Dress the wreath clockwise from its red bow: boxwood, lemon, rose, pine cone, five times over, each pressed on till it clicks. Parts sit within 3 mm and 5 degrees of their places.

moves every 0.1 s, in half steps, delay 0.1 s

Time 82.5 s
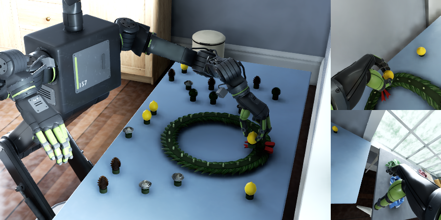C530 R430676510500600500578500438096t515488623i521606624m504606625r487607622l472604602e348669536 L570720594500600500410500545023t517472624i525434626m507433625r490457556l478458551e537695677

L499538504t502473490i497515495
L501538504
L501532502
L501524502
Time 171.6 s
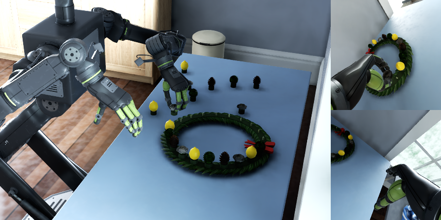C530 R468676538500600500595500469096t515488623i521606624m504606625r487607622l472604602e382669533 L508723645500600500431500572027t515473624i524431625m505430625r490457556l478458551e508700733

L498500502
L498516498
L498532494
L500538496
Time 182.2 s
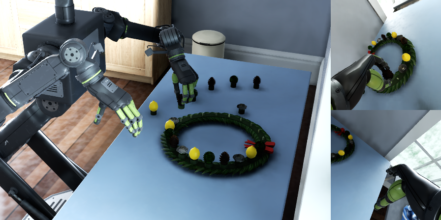C530 R468676538500600500595500469096t515488623i521606624m504606625r487607622l472604602e382669533 L516721655500600501444499583025t515473624i524432625m506433625r490458556l478458551e503699746

L498498502
hold
hold
hold
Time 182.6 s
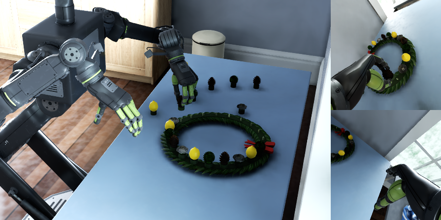C530 R468676538500600500595500469096t515488623i521606624m504606625r487607622l472604602e382669533 L515722654501600500444500583025t515473624i524432625m506433625r490458556l478458551e503700746

L498498504
L498498506
hold
hold
L500516502
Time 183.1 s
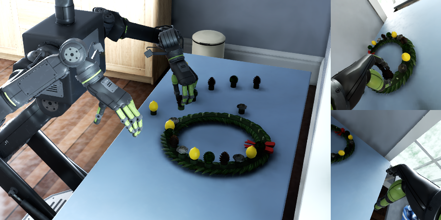C530 R468676538500600500595500469096t515488623i521606624m504606625r487607622l472604602e382669533 L515722655501600500444500583025t515473624i524432625m506433625r490458556l478458551e503700747

L502534500
L502538500
L500534502
L500528502
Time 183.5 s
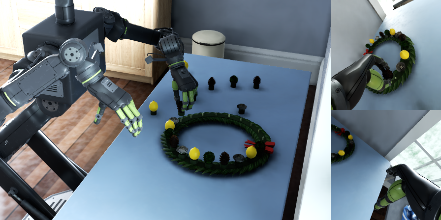C530 R468676538500600500595500469096t515488623i521606624m504606625r487607622l472604602e382669533 L516729655500600500444500583025t515473624i524432625m506433625r490458556l478458551e501703748

L500520502
L500516502
L500514502
hold
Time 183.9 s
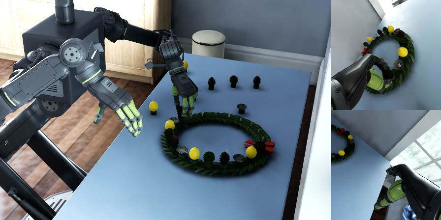C530 R468676538500600500595500469096t515488623i521606624m504606625r487607622l472604602e382669533 L516734655501600500444500583025t515473624i524432625m506433625r490458556l478458551e500705749

hold
hold
L500510502t502471489i497517495m500514494r500499500
L500520502t502470489
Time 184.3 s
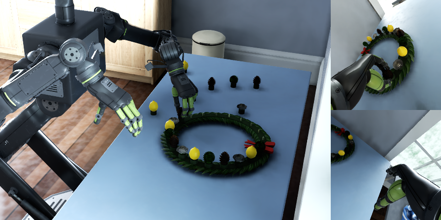C530 R468676538500600500595500469096t515488623i521606624m504606625r487607622l472604602e382669533 L516735655501600500444500583025t515473624i524432625m506433625r490458556l478458551e499705749

L500522502
L500526502t503469488
L500528502
Lt504469488i498515496m499514495
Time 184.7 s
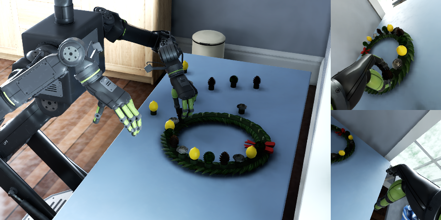C530 R467675538500600500595500469096t515488623i521606624m504606625r487607622l472604602e382669533 L516736655502600499444502583025t514473624i523433625m506434624r490457556l478458551e498706750

L500526502502500504500
hold
L500524502t503476492i499511497m500510496
L500512502t501492498i500504499m500503499
L500500502t500501500i500499500m500499500
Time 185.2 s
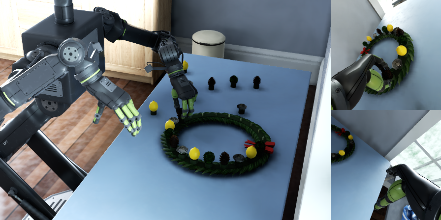C530 R468676538500600500595500469096t515488623i521606624m504606625r487607622l472604602e382669533 L516736655501600499444502583025t514474624i524433625m505434624r490457556l478458551e498706750

L500498502t500503500i500497500m500497500
L498498502t500504500i499495500m500495500
L498490502t501506500i500492500m501492501r500501502l501502502
L498476502i500495500m501494501r500502506l500501503
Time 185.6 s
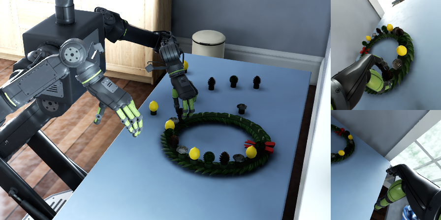C530 R468676538500600500595500469096t515488623i521606624m504606625r487607622l472604602e382669533 L516736655500600500444500583033t514478624i523429625m505430624r490457556l478458551e499706749

L500458502t501503501r500501504l501502506
L502446508r500501503
L506438530r500500502l500500503
L512438560l500500502
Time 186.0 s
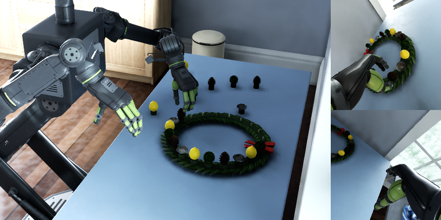C530 R468676537500600500595500469096t515488623i521606624m504606625r487607622l472604602e382669533 L516726656500600500444500583042t515482624i524425625m506425625r490459561l479461557e501703748

L521456592r500500502l500500502
L527478614r500500502e437448606
L531494622r500500502e419442609
L531502620r500500502
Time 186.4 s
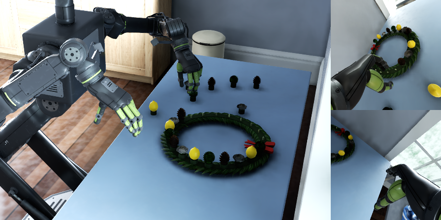C530 R468676538500600500595500469096t515488623i521606624m504606625r487607622l472604602e382669533 L521719677500600500444501583042t515482625i524425625m506425625r490459564l478461559e493693765

L527510610
L525516598r500501501
L521524578r500501501
L516532556
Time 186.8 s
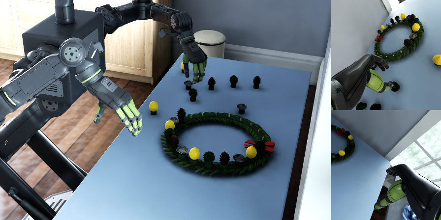C530 R468676538500600500595500469096t515488623i521606624m504606625r487607622l472604602e382669533 L527721700501600500444501583042t515482625i524425625m506425625r490460566l478461559e475680783

L510532532
L504524514
L500512504
hold
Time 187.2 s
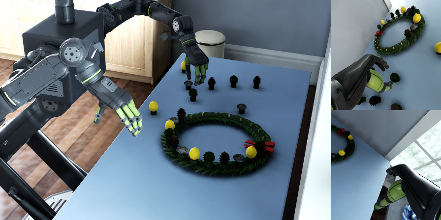C530 R468676538500600500595500469096t515488623i521606624m504606625r487607622l472604602e382669533 L529727707501600500444500583042t515482625i524425625m506425625r490460566l478461559e470675786

L500500500
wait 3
L500498498
L500500496
hold
hold
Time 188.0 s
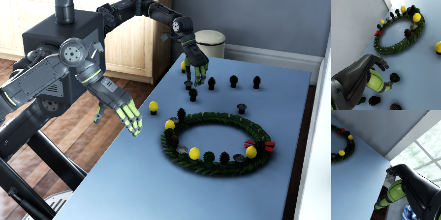C530 R468676538500600500595500469096t515488623i521606624m504606625r487607622l472604602e382669533 L529728706500600500444500583042t515482625i524425625m506425625r490460566l478461559e470676786

hold
L500516502
L502536502t500499500i500499501
L504546500t501492499i500502500m500502500r500500499
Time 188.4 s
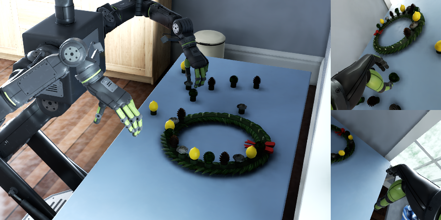C530 R468676538500600500595500469096t515488623i521606624m504606625r487607622l472604602e382669533 L529731706500600500444500583042t515482625i524425625m506425625r490460566l478461559e470676786

L502550500t500495499i500504500m500504500r500499500
L500538500t500495500i500505500
L500522500t500497500i500504500m500504500r500500501
L500510500i500504500m500504500
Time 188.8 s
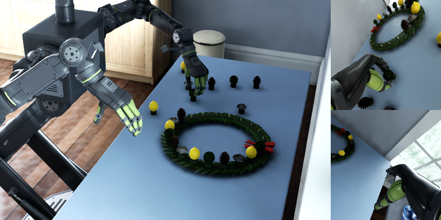C530 R468676538500600500595500469096t515488623i521606624m504606625r487607622l472604602e382669533 L529740706500600500444500583032t515476624i524428625m506429625r490459566l478461559e471679785

Lt500502500i500502500m500501500
Lt500491498i499504499m500503499r500500499
Lt502479494i499509498m500508497r500500497l501500498
Lt503471491i499512497m500511496
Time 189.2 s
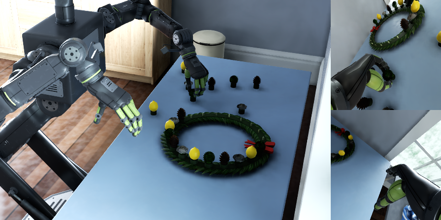C530 R468676538500600500595500469096t515488623i521606624m504606625r487607622l472604602e382669533 L529741706501600500444500583030t515475624i524430625m506431625r490460566l478461559e471679785

L500498502i499513497m500511496r500500497l501499497
L500488500i498514496m500513495r500500497
L500476500r500500497l500500498
L500466500r500500497l500500498
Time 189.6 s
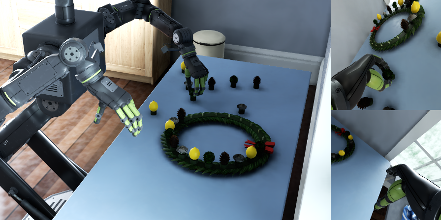C530 R468676538500600500595500469096t515488623i521606624m504606625r487607622l472604602e382669533 L529739706500600500444500583027t515473624i524431625m507431625r490460562l479460556e471679785

L500462500m499513496r500500497l500500498
L500474500
Lr500499497l500499498
hold
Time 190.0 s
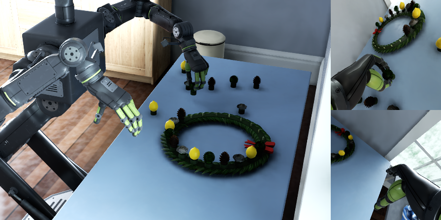C530 R468676538500600500595500469096t515488623i521606624m504606625r487607622l472604602e382669533 L529733706501600500444500583027t515473624i524431625m506431625r490460559l479460554e470677785

hold
L498480498r500499499l500499498
L498458494
L498442482
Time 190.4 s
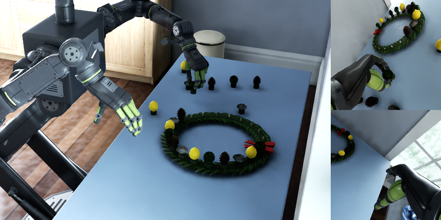C530 R468676538500600500595500469096t515488623i521606624m504606625r487607622l472604602e382669533 L529730706500600500444500583027t515473624i524431625m506431625r490459557l478458551e470677785

L496438464r499499499
L492444436
L491456412e574550447
L491474400e585550429
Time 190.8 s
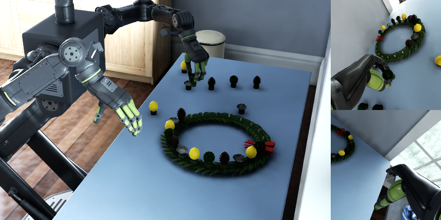C530 R468676538500600500595500469096t515488623i521606624m504606625r487607622l472604602e382669533 L528718695500600500444500583027t515473624i524431625m506431625r490458556l478458551e477681782

L491490396
L491502402
L493508414
L493514432
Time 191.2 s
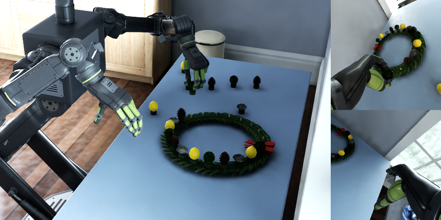C530 R468676538500600500595500469096t515488623i521606624m504606625r487607622l472604602e382669533 L526717673500600500444500583027t515473624i524431625m506431625r490458556l478458551e494692765

L492518450
L496520472
L498518488
L498510498
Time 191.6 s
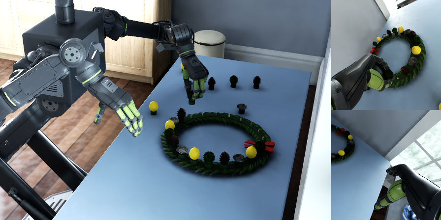C530 R468676538500600500595500469096t515488623i521606624m504606625r487607622l472604602e382669533 L525721663500600500444500583027t515473624i524431625m506431625r490458556l478458551e500697754

hold
hold
L500498502
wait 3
L500498504
hold
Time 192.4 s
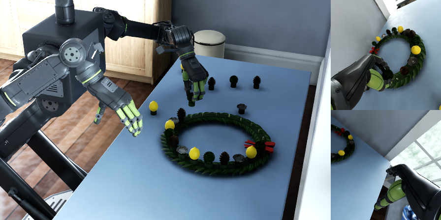C530 R468676538500600500595500469096t515488623i521606624m504606625r487607622l472604602e382669533 L525722662500600500444500583027t515473624i524431625m506431625r490458556l478458551e500698754

hold
L498498502
hold
L500508502
L500526502
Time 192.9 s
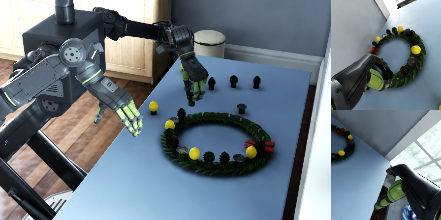C530 R468676538500600500595500469096t515488623i521606624m504606625r487607622l472604602e382669533 L525722663500600500444500583027t515473624i524431625m506431625r490458556l478458551e500698754

L500536502
L500536500
L500530500
L498524502
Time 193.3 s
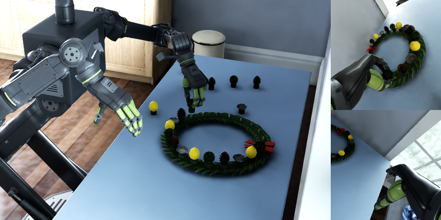C530 R468676538500600500595500469096t515488623i521606624m504606625r487607622l472604602e382669533 L525730662500600500444500583027t515473624i524431625m506431625r490458556l478458551e498700755

L500518502
L500516502
L500510500
L500504502
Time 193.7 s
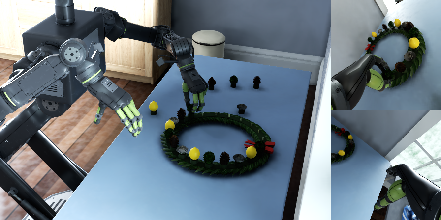C530 R468676538500600500595500469096t515488623i521606624m504606625r487607622l472604602e382669533 L525734662500600500444500583027t515473624i524431625m506431625r490458556l478458551e497702755

hold
Lt502474490r500499500
hold
L498504502t502471489i498515496m500514495
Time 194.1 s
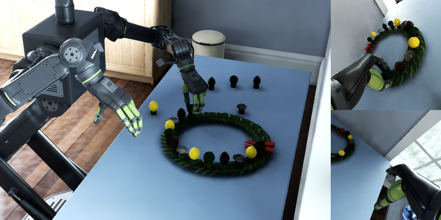C530 R468676538500600500595500469096t515488623i521606624m504606625r487607622l472604602e382669533 L525734663500600500444500583027t515473624i524431625m506431625r490457556l478458551e497703755

L498516502t502470489i498516495m500515494
L500522502
L500526502i498516496
L500530502
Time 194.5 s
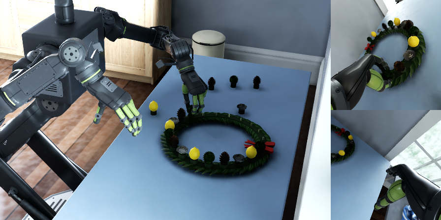C530 R468676538500600500595500469096t515488623i521606624m504606625r487607622l472604602e382668533 L525736663501600499444501583027t515474624i524432625m506432624r490457556l478458551e496703756

hold
hold
L500512502t503476492i498511497m500510497
L500500502t501492498i499503499m500503499
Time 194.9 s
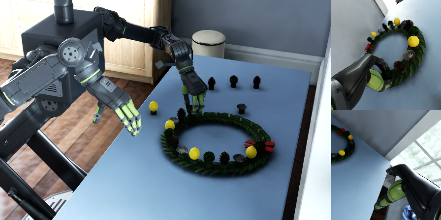C530 R467676538500600500595500469096t515488623i521606624m504606625r487607622l472604602e382668533 L525736662502600499444502583027t515474624i524432625m506432624r490457556l478458551e496704756

L500498502t500501500i500499500m500499500
L500498502t500503500i500497500m500497500
L500492502t500504500i500495500m500495500
L500484502t500506500i500494500m500493501r500502503l500502504
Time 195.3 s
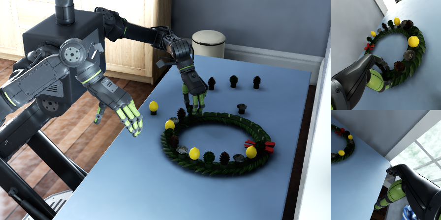C530 R468676538500600500595500469096t515488623i521606624m504606625r487607622l472604602e382669533 L525735662500600500444500583032t515477624i524430625m506430624r490457556l478458551e496703755

L498472502m500496501r500503504l500501503
L498462502500504500500r500502506l501502506
L492448504500522500500t500501500i499500500l501500503
L482442510500542500500l500500503
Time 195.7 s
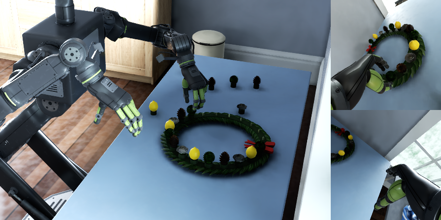C530 R468676538500600500595500469096t515488623i521606624m504606625r487607622l472604602e382669533 L525729662500600500447500585042t515482624i524424625m506425625r490460561l478460555e498701755

L462450520500550500500r500500502l500500502
L442462530500552500500r500500502
L426478535500552500500r500500502
L422492535500552500500r500500502l500500501
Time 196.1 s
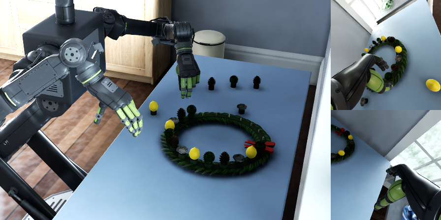C530 R468676538500600500595500469096t515488623i521606624m504606625r487607622l472604602e382669533 L515719667501600500482500598042t515482624i523425625m506425625r490460564l478460558e497695759

L422502535500552502500e476486536
L424508535500550502500
L432516533500550502500l501501501
L440522530500552502500
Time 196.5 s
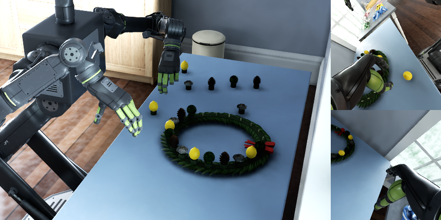C530 R468676538500600500595500469096t515488623i521606624m504606625r487607622l472604602e382669533 L498720674501600500521500598042t515482624i523425625m506425625r490460566l478460559e492692767

L456528522500548500500
L472530514500542500500
L486526508500532502500
L496518504500522502500
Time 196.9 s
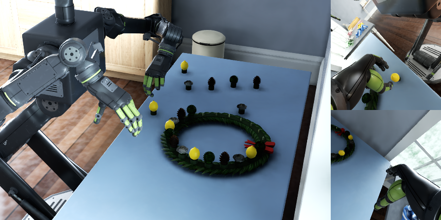C530 R468676538500600500595500469096t515488623i521606624m504606625r487607622l472604602e382669533 L490726678500600499553500585042t515482624i523425625m506425625r490460566l479461559e490694768

L498508502500512500500
hold
hold
L502516498
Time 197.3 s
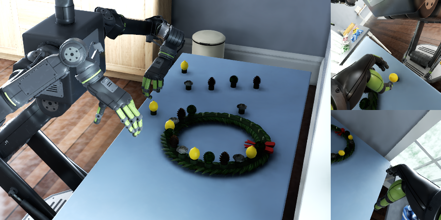C530 R468676538500600500595500469096t515488623i521606624m504606625r487607622l472604602e382669533 L489728678500600499559501581042t515482624i523425625m506425625r490460566l479461559e490696767

L502532494i500499500
L502542494t501493500i500503500m500503500l500500499
L500544498t500496500i500504500m500504500l501500500
L500536500t500496500m500505500l500500501
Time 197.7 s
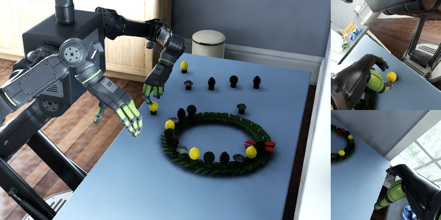C530 R468676538500600500595500469096t515488623i521606624m504606625r487607622l472604602e382669533 L490735677500600500559500581038t515479624i523426625m506426625r490460566l479461559e490699766

L500522500t500497500i500504500m500505500l500500501
Li500504500m500505500
L500502502t500497500i500504500m500505500
Lt500497500i500504500m500505500
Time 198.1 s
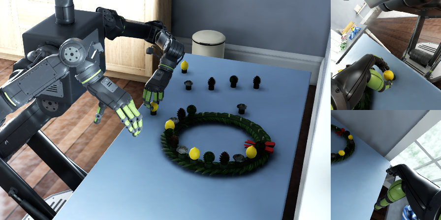C530 R468676538500600500595500469096t515488623i521606624m504606625r487607622l472604602e382669533 L490740677500600500559500581029t515476624i523431625m506432625r490460566l479461560e489701766

Lt500502500i500504500m500499500
Li500504500m500499500
Lt501490498i500503499m500505498r500500499l500500499
Lt502478495i499506498m500511497r500500497l501500497
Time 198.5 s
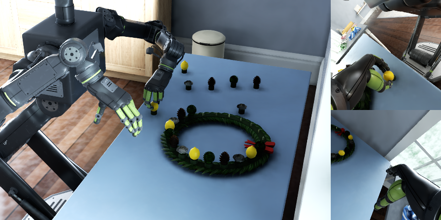C530 R468676538500600500595500469096t515488623i521606624m504606625r487607622l472604602e382669533 L490740677500600499559500581029t515478624i524435625m506432625r490460566l479461560e488701766

L500496502t502481495i499505498m500509497
L500488502t501482495i499507498r500500497l501499497
L500476502t501482495i499508498m500510496r500500497l501499497
L500466502
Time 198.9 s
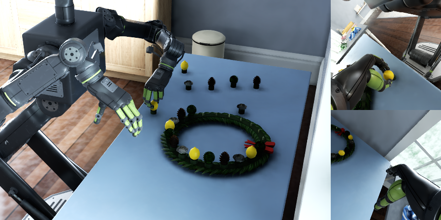C530 R468676538500600500595500469096t515488623i521606624m504606625r487607622l472604602e382669533 L490738677500600500559500581025t516474624i524434625m506434625r490460563l479460556e489700766

L500462500r500500497l500500498
L500476500r500499497l500500498
hold
Lm499510496r500499497l500499498
